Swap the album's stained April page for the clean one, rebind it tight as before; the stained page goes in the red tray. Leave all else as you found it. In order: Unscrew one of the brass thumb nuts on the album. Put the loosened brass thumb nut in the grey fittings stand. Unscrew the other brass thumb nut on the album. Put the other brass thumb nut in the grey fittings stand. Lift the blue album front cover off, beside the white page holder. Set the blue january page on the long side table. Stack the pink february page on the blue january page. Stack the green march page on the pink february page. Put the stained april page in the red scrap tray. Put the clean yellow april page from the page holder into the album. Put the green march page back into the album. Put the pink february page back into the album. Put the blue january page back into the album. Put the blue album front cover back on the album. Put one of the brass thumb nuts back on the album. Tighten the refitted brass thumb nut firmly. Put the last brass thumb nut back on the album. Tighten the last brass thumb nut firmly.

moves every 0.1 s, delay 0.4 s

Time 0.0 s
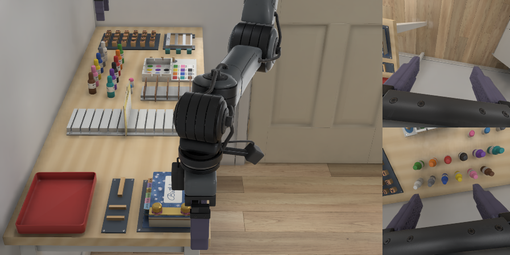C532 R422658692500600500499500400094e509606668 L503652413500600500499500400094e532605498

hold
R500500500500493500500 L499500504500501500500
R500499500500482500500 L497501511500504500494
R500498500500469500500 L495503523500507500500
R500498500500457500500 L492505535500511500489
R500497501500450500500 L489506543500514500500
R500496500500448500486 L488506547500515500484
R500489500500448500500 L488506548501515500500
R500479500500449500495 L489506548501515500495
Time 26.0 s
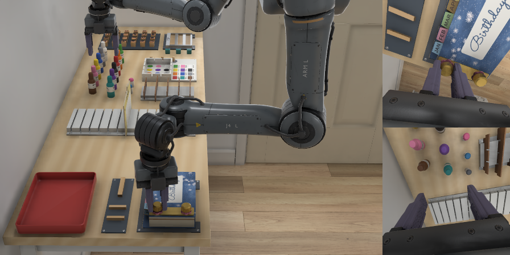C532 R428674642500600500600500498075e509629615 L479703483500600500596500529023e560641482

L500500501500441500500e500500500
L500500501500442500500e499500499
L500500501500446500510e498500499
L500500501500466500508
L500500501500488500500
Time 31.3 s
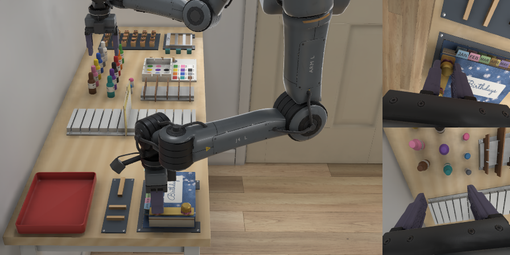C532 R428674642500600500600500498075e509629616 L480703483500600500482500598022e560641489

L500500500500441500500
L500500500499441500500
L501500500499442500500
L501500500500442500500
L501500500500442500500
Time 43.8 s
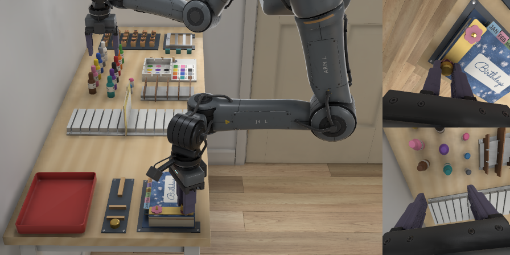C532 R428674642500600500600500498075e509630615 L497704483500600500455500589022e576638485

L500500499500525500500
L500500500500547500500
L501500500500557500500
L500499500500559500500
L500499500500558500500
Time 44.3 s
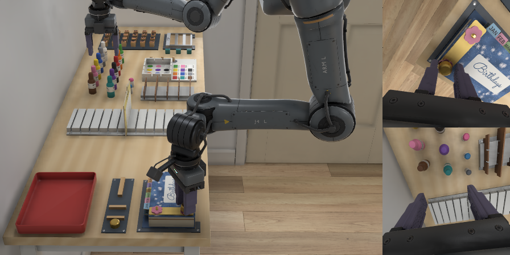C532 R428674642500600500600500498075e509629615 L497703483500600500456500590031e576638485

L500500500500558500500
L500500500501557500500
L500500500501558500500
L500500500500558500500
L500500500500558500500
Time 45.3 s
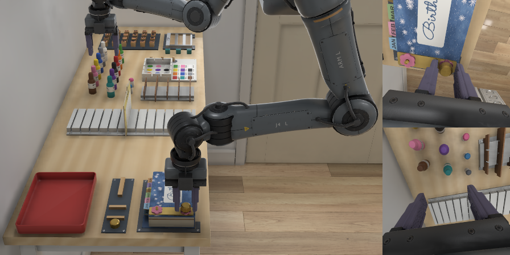C532 R428674642500600500600500498075e509629615 L497703483500600499599500487031e585635485

L500500500501558500500
L500500500501558500500
L499500501500558500500
L499500500500558500500e488504500
L500500499500557500500
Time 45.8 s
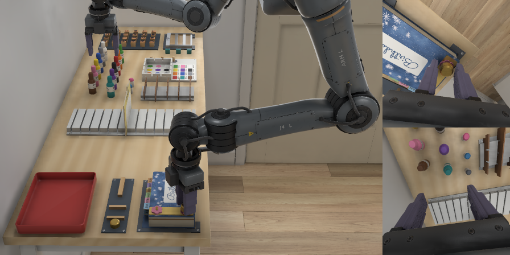C532 R428674642500600500600500498075e509629615 L497703483500600499531499405031e586634487

L500500500500558500500
L501500500500558499500
L500500500500558499500
L500500501501558500500e489504502
L500500500500558500500e495502502
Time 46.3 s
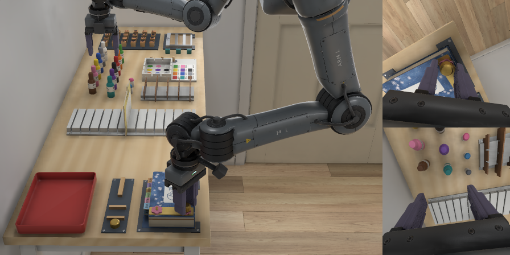C532 R428674642500600500600500498075e509629615 L497703483500600500428500430031e582636488

L501501500500558500500e499501502
L500500501500558500500e501499502
L499500501500558500500e501498500
L500500500500559500500e500499500
L500500499500558500500e499500500
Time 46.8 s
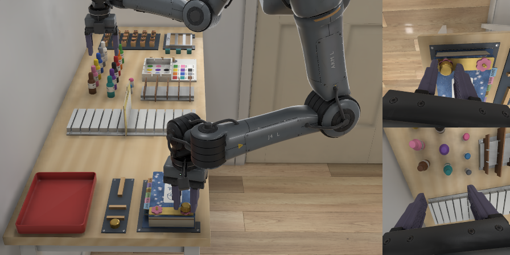C532 R428674642500600500600500498075e509629615 L497703483500600500406500535031e576638488

L500500500500558500500e498500500
L500500500500555500469e498501500
L500500500500534500500
L500500500500511500500
hold
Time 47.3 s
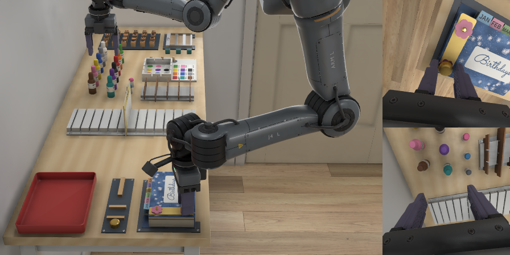C532 R428674642500600500600500498075e509629615 L497703483500600500490500600031e576638488

hold
hold
hold
hold
L500500501500475500500
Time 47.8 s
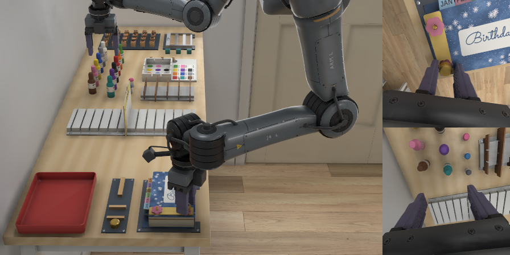C532 R428674642500600500600500498075e509629615 L497703483500600500541500591024e575638488

L500500501500450500500
L500500501500442500500
L500500501500442500500
L500500502500441500500
L501500502500441500500
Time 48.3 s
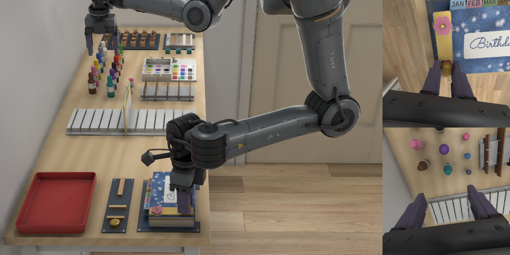C532 R428674642500600500600500498075e509629615 L497703483500600500516500599023e576638488

L500500502500441500500
L500500502500441500500
L500500502500441500500
L500500502500441500500
L500500502500441500500
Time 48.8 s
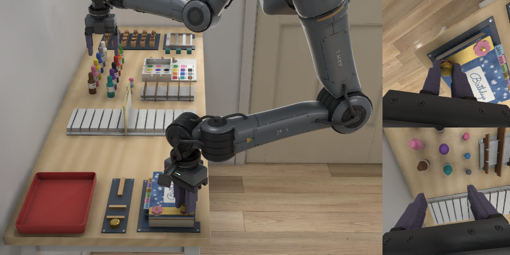C532 R428674642500600500600500498075e509629615 L497703483500600500419500558023e583636489

L500500502500441500500
L500500502500441500500
L500500502500441500500
L500500502500442500500
L500500502500441500500
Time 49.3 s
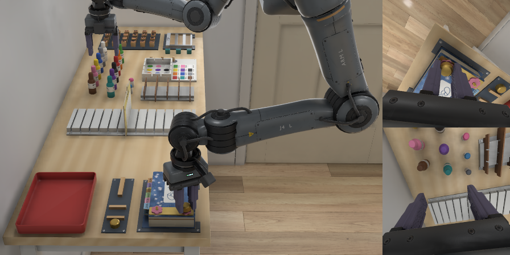C532 R428674642500600500600500498075e509629615 L497703483500600500413500452023e586634487

L500500502500441501500
L500500502500441501500
L500500502500441500500
L500500501500441500500e487505498
L500500501500441500500
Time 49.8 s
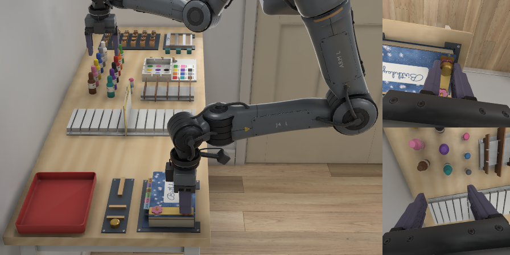C532 R428674642500600500600500498075e509629615 L497703483500600500506500400023e585634486

L499500501501441500500
L500500501501441500500
L500500501500441500500e490504497
L500500501500441500500e495502497
L500500501500441500500e499500500
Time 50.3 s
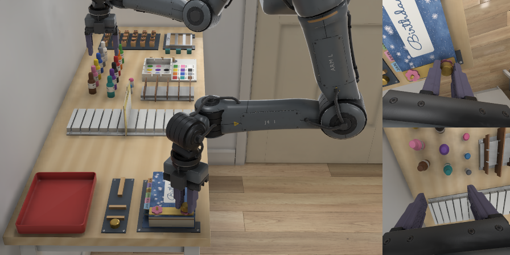C532 R428674642500600500600500498075e509629615 L497703483500600500592500462023e580636484

L500500501500441500500e500499501
L500500501500442500500e500500500
L500500502500441500500e501500499
L500500502500441500500e500500499
L500500502500442500500e499500499
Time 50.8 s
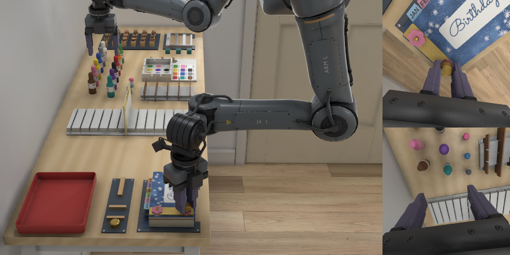C532 R428674642500600500600500498075e509629615 L497703483500600500574500567023e576638484

L500500502500446500510e498501498
L500500502500466500508
hold
hold
hold
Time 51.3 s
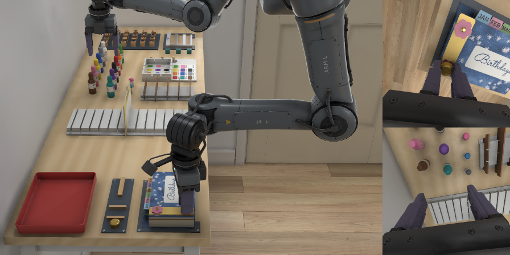C532 R428674642500600500600500498075e509629615 L497703483500600500472500596023e576638484

hold
L500500499500504500500
L500500499500525500500
L500500500500547500500
L501500499500557500500
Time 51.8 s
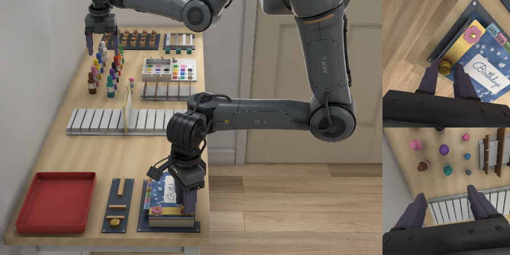C532 R428674643500600500600500498075e509629615 L497703483500600500454500589031e576638484

L500499500500558500500
L500500500500558500500
L500500500501558500500
L500500501501558500500
L500500500500558501500
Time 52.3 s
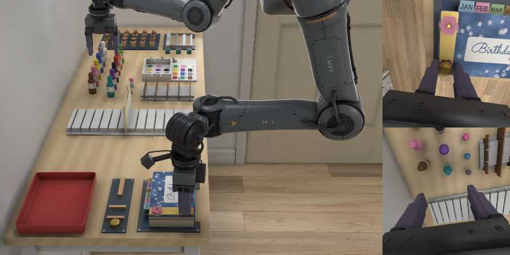C532 R428674642500600500600500498075e509629615 L497703483500600500524500597031e579637484

L500500499500557501500
L500500500501557500500
L499499501501558500500
L500500501500559500500
L501500500500558500500
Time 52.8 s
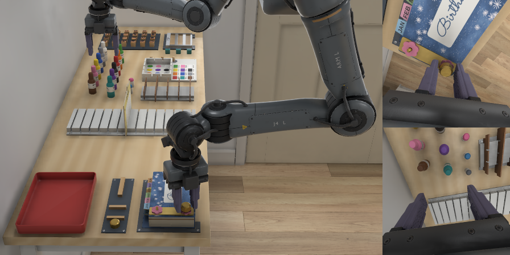C532 R428674642500600500600500498075e509629615 L497703483500600499598500521031e585635485

L500500499500558500500
L499500500500558500500
L500500500500558500500
L500500500500558500500
L500500501500558500500
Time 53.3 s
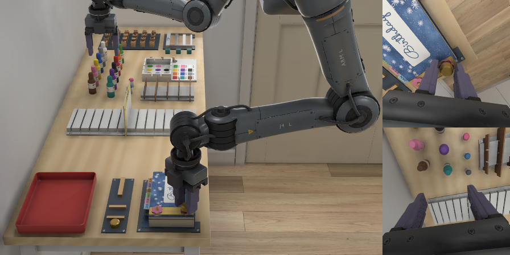C532 R428674642500600500600500498075e509629615 L497703483500600500561500421031e586634487

L500500500500558500500e487505505
L500500500500558499500
L500500500500558499500
L500500501501558499500
L500500501501558500500
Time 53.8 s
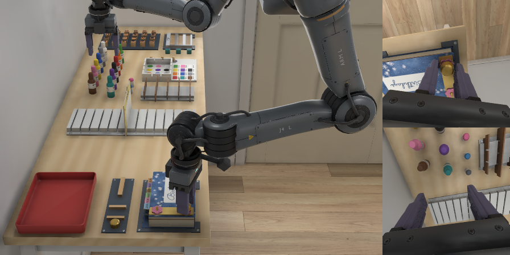C532 R428674642500600500600500498075e509629615 L497703483500600500455499411031e585635487

L500500500500558500500e493502497
L500500499500558500500e498500497
L500501500500558500500e500499499
L500501501500558500500e501500500
L500500500500559500500e501500501
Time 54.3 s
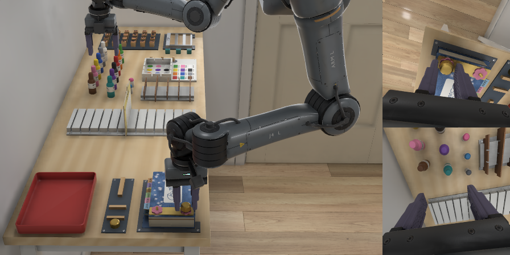C532 R428674643500600500600500498075e509629615 L497703483500600500400500501031e577638490

L500499500500559500500e500500501
L500500500500558500500e500500500
L500500500500558500500e499500499
L500500500500555500469e498500499
L500500499500534500500
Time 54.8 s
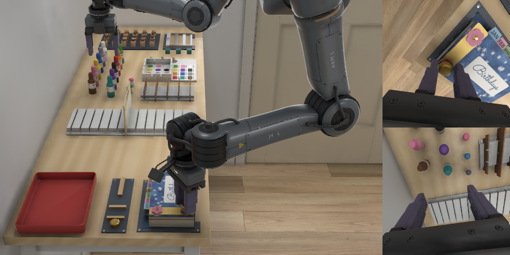C532 R428674642500600500600500498075e509629615 L497703483500600500458500591031e576638489

L500500500500511500500
hold
hold
hold
hold
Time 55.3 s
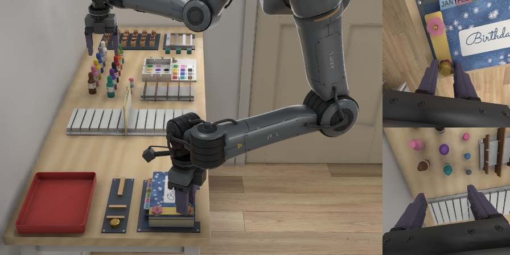C532 R428674642500600500600500498075e509629615 L497703483500600500541500591031e576638489

hold
L500500501500475500500
L500500501500450500500
L500500501500442500500
L500500502500441500500
L500500502500441500500
L500500502500441500500
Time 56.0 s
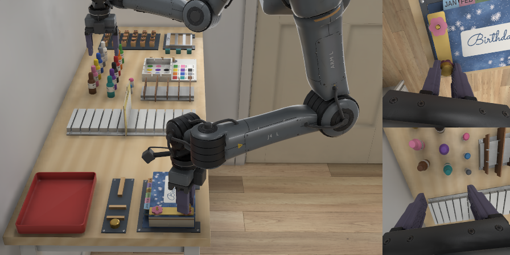C532 R428674642500600500600500498075e509629615 L497703483500600500527500596023e576638489

L500500502500441500500
L500500502500440500500
L500500502500440500500
L500500502500441500500
L500500502500441500500
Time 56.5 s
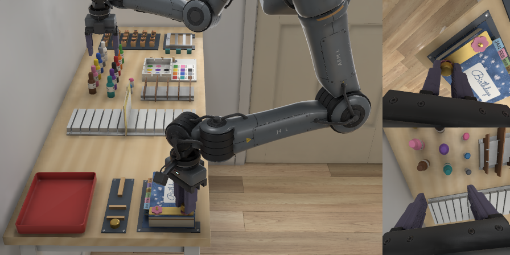C532 R428674642500600500600500498075e509629615 L497703483500600500426500567023e582636489

L500500502500441500500
L500500502500441500500
L500500502500440500500
L500500502500440500500
L500500502500441500500
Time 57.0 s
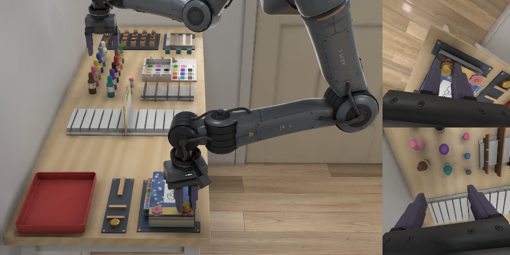C532 R428674642500600500600500498075e509629615 L497703483500600500408500462023e586634487

L500500502500441500500
L499500502500441501500
L499500501500441500500
L500500501500441500500e487505496
L500500501500440500500
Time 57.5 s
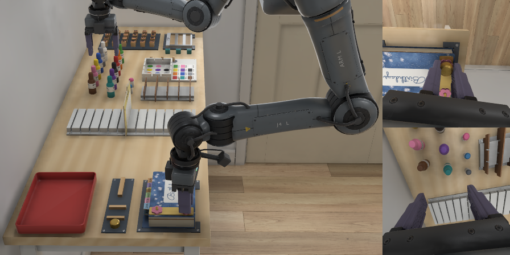C532 R428674642500600500600500498075e509629615 L497703483500600500494500400023e585634486

L500500501500440500500
L500500501500441500500
L500500501500441500500e490503498
L499500501500441500500e495502498
L500500501500441500500e499500500
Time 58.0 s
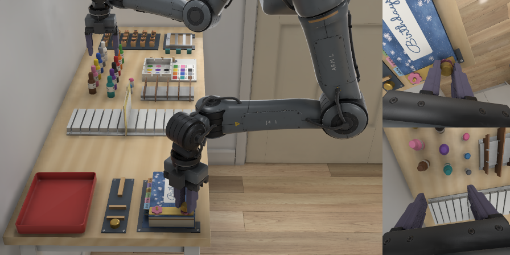C532 R428674642500600500600500498075e509629615 L497703483500600500588500452023e580636484

L500500501500441500500e501500500
L500500501500441500500e500500500
L500500501500441500500e499500500
L500500502500441500500e500500500
L500500502500442500500e500500499
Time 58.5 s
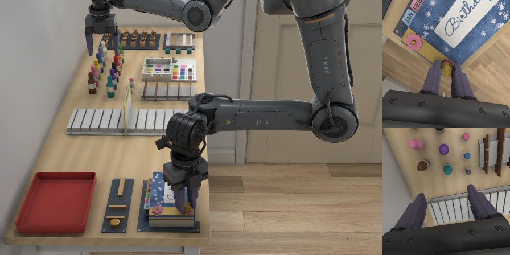C532 R428674642500600500600500498075e509629615 L497703483500600500581500558023e576638484

L500500502500446500510e499500499
L500500502500466500508
hold
hold
L500500499500504500500
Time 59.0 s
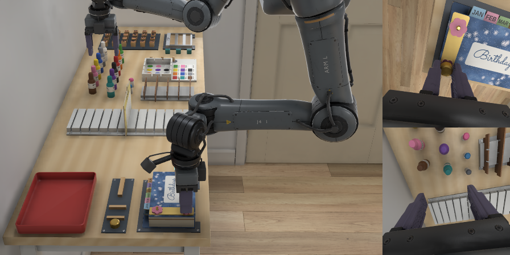C532 R428674642500600500600500498075e509629615 L497703483500600500482500598023e576638484

L500500499500525500500
L500500500500547500500
L501500500500557500500
L500500500500559500500
L500500500500558500500
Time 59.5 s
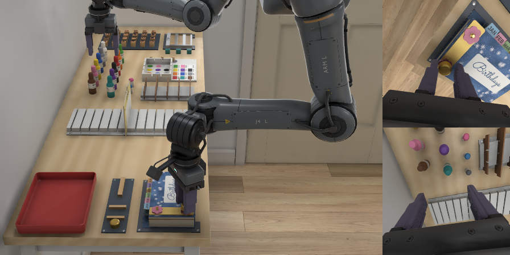C532 R428674642500600500600500498075e509629616 L497703483500600500456500590031e576638484

L500499500501557500500
L500500500501558500500
L500500500500558501500
L500500500500558501500
L500500500500558500500
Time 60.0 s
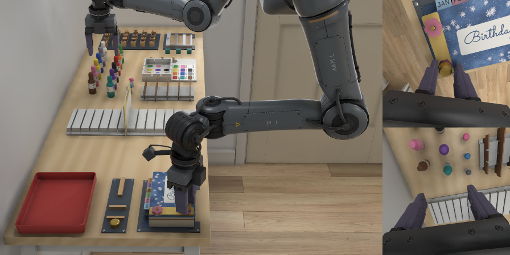C532 R428674642500600500600500498075e509629615 L497703483501600499555500584031e582636483

L499500500501558500500
L500500500501558500500
L501500501500558500500
L500500500500558500500
L500500499500558500500
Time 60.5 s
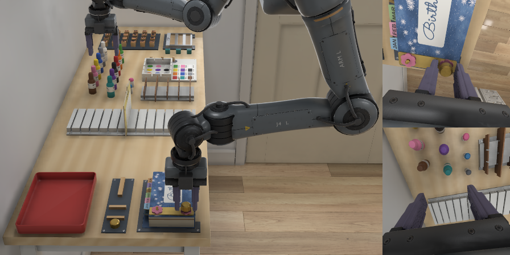C532 R428674642500600500600500498075e509629615 L497703483500600499599500487031e586634485

L500500501500558500500
L500500500500558500500
L499500500500558500500e489505506
L499500500500558500500
L500500500500558499500
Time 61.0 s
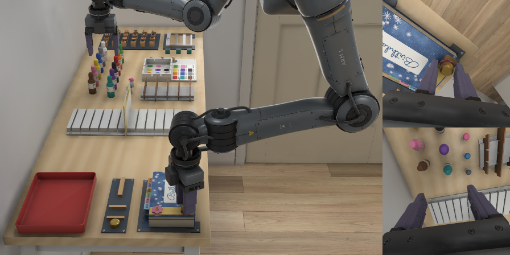C532 R428674642500600500600500498075e509629615 L497703483500600500532500405031e586634487

L501500501500558499500
L500500501501558500500
L500500500500558500500
L500500500500558500500e491502500
L500500499500558499500e496501502
